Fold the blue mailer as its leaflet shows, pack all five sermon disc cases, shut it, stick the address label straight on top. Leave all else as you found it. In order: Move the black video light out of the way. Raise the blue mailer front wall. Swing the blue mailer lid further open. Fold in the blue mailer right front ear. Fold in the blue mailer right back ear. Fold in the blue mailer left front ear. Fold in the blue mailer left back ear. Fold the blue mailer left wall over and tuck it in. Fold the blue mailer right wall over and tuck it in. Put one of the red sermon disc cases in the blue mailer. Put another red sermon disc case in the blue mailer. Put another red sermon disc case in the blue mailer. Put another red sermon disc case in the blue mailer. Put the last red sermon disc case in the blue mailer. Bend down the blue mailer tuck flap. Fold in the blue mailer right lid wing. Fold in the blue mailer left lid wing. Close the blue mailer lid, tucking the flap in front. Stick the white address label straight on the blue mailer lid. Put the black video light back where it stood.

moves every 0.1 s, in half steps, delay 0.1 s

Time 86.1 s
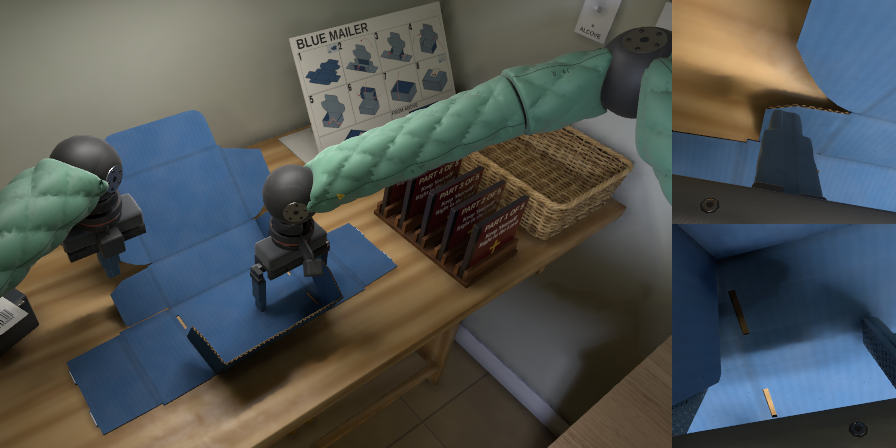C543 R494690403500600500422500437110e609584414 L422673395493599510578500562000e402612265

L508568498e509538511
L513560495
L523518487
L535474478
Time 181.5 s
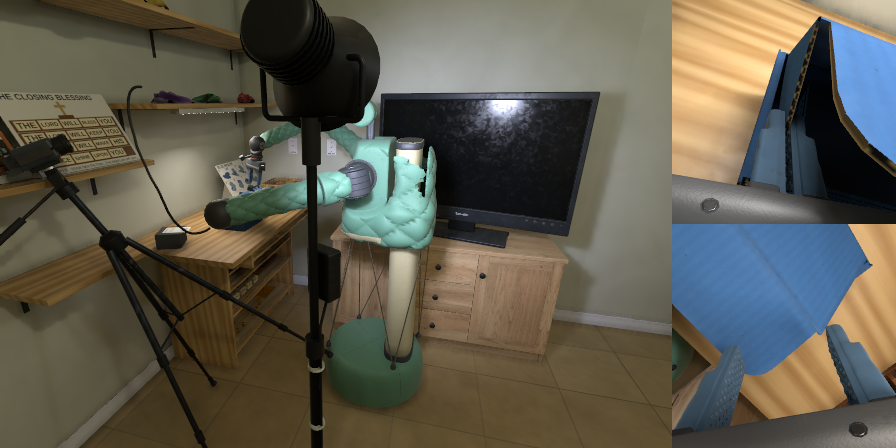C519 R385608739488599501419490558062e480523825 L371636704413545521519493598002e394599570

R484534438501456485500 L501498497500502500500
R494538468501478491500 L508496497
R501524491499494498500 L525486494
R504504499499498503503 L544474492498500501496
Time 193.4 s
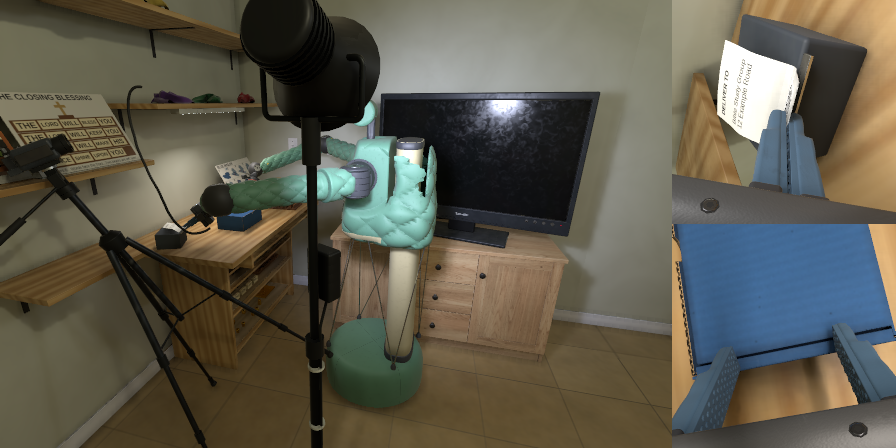C519 R374642752486585449403500526070e487563842 L320642654418556489556583508000e403578543

L493462498
L487442498
L486432496500500500500
L491422497e500470500
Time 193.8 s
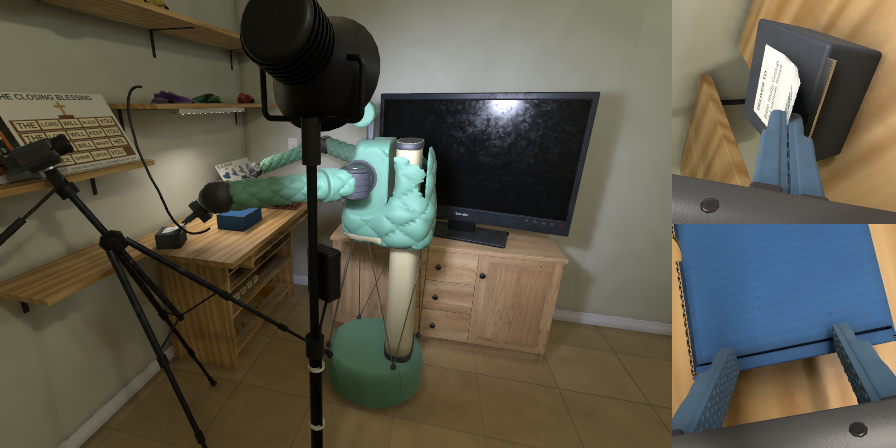C519 R374642752486585449403500526070e487564843 L318636654419557490557582508000e404575543

L497420499e499464504
L502446499
L502480499
hold
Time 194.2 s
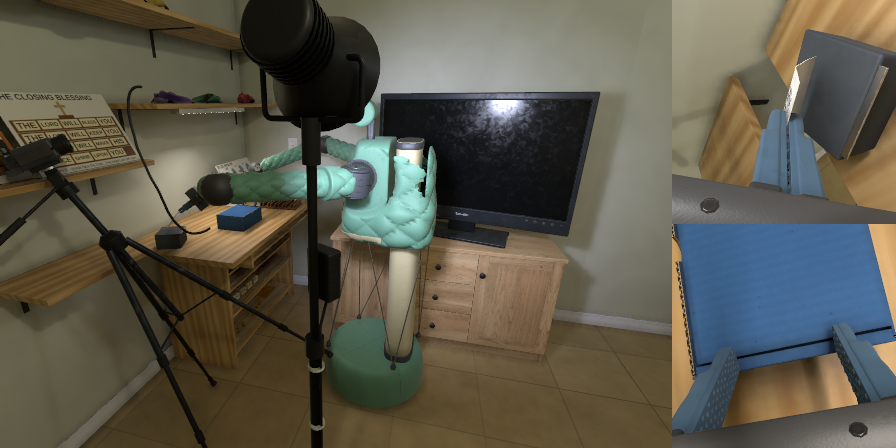C519 R374642752486585449403500526070e487564842 L317622653419557490557582508000e405568542

hold
hold
hold
L530496532500506500500
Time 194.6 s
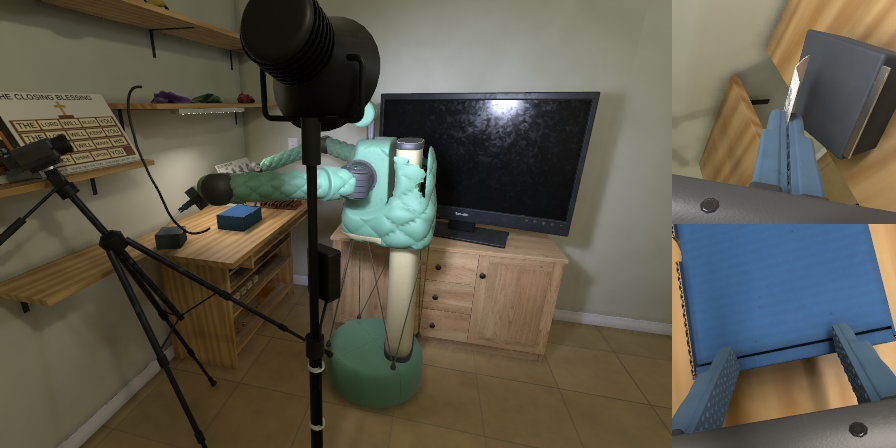C519 R374642752486585449403500526070e487564842 L317622653419557490557582508000e405568542

L558494567500514500500
L571494586500516500500e477498544
L571496586500516500500
L571496586500516500500
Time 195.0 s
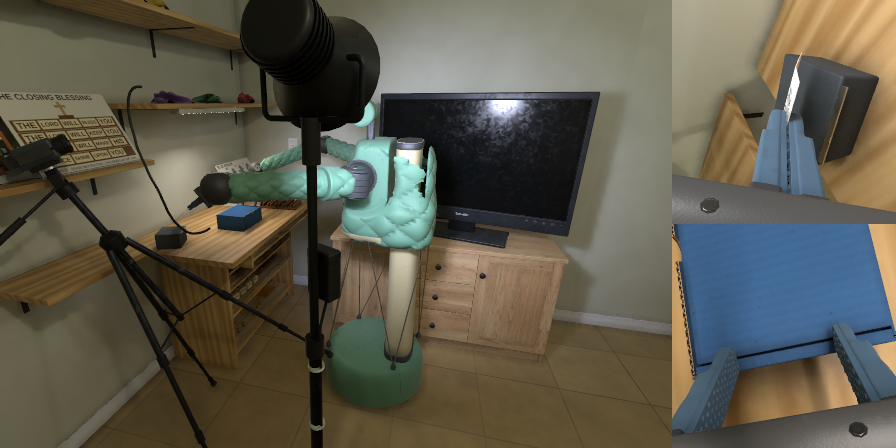C519 R374642752486585449403500526070e487563842 L326621664418557496557582504000e402568546

L572496584500516500500e475502552
L569496582500516500500e475500557
L569496580500516500500e476498561
L570496584500516500500
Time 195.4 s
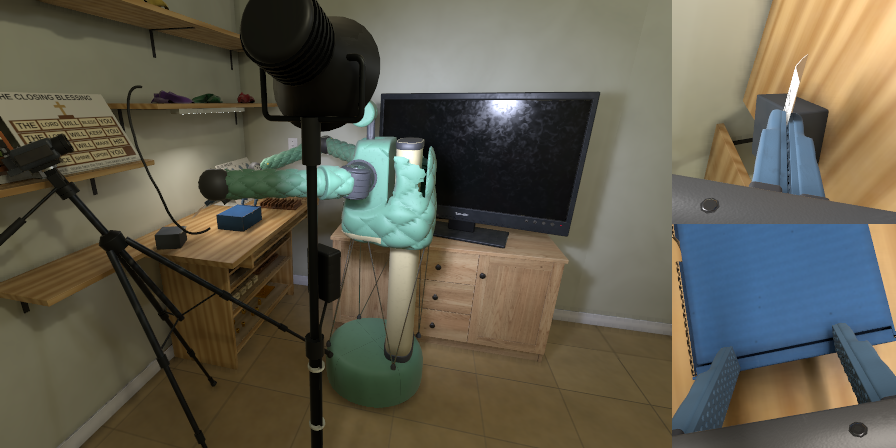C519 R374642752486585449403500526070e487563842 L340620682418557505557582497000e398567556

L569496582500516500500
L569492582499516498500
L572496584499516498500e478498573
L566498584500516500500e479502577
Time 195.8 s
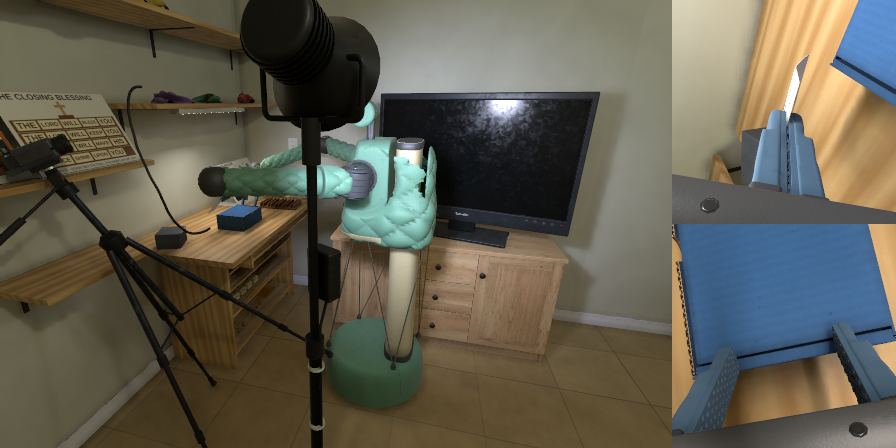C519 R374642752486585449403500526070e487564842 L355620700419557514556582490000e393567568

L556500580500514500500e481508576
L541504573e483510575
L527508563e485508570
L517510558
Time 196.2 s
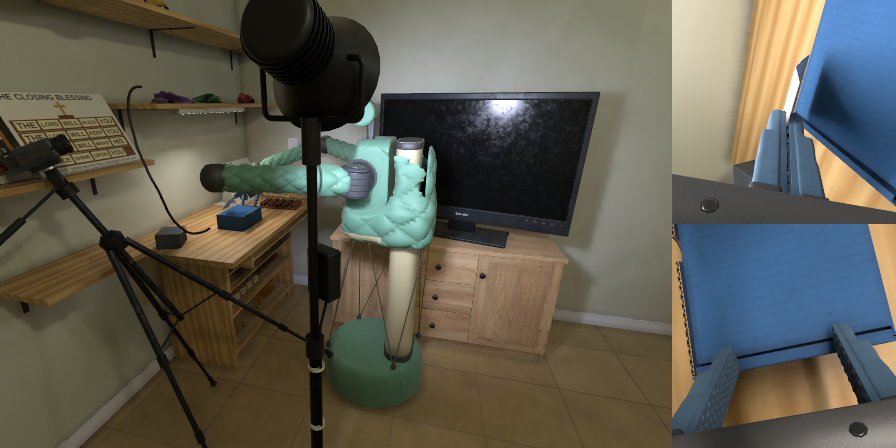C519 R374642752486585449403500526070e487563842 L366620717421558521555582485000e389566583

L514510554
L509506533
hold
hold
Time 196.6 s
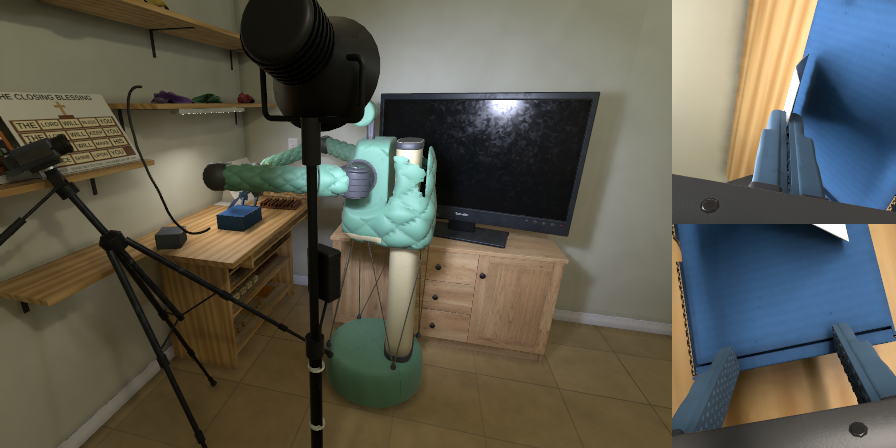C519 R374642752486585449403500526070e487563842 L369623728421558521556582485000e388568595

L501498497
hold
L500508500
L499516498503502501500
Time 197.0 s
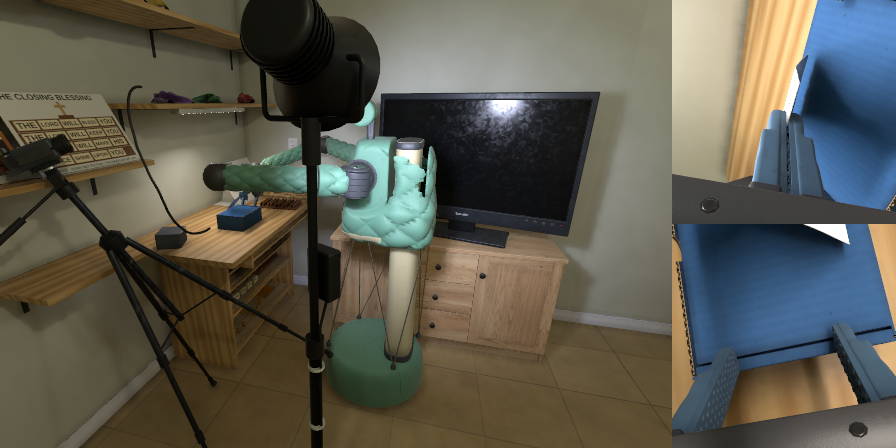C519 R374642752486585449403500526070e487563842 L369623728421558521556582485000e387568595

L501520497
L503516495
L511520494
L517528494e499516509
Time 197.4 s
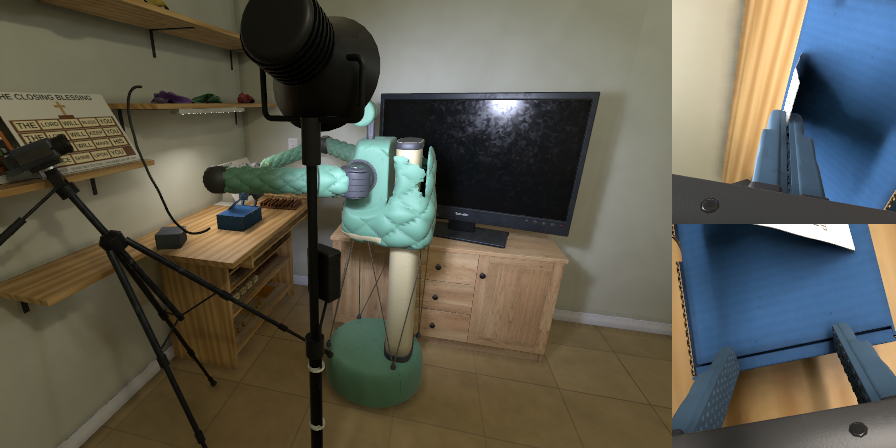C519 R374642752486585449403500526070e487563842 L369627728421557522555582485000e387571595

L521534493
L521536493
L518538492
L517534494500498500512
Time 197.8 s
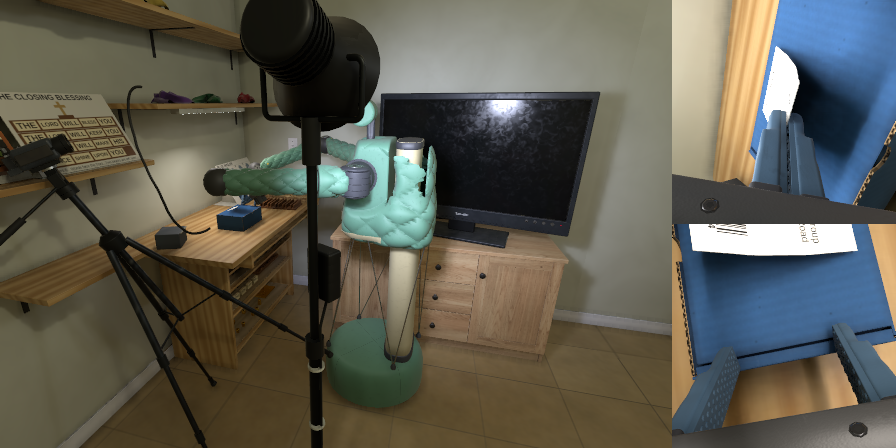C519 R374642752486585449403500526070e487563842 L373634727421557522555582485000e387574595

L511522496
L509510497
L515496493
L526490489
